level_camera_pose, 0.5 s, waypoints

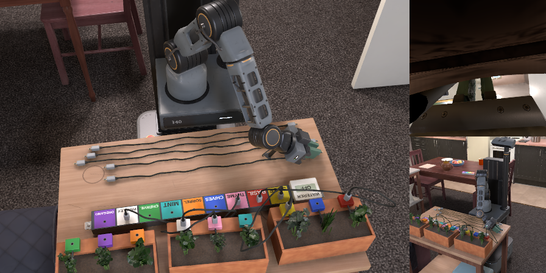R 324 1104 805, 83 54 13, -16 0 99, 13. Base. Camera 1886, 0 79 61, 100 0 0
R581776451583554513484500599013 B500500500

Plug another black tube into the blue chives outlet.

R578770450583554513484501599000 B500500499
